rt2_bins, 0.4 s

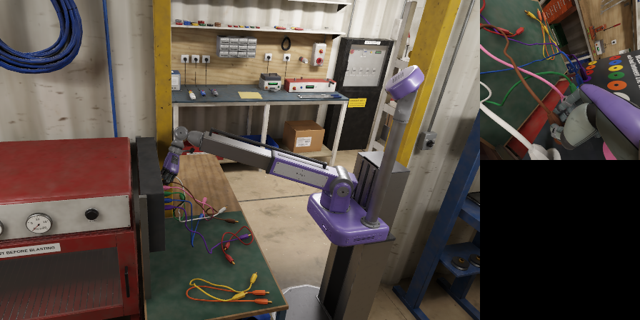R 859 -185 293, 46 -18 -87, 3 98 -19, 14, tips 15 33 121, 24 63 123, 5 61 123, -8 28 64, -17 31 56. Base. Camera 988 1286 1157, -28 -85 -45, -96 28 8

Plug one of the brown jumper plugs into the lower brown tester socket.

0 130 128 128 128 128 130 255 128 128 128 128 128 128 128 128 128 128 128 128 128 128 128 128 128 128
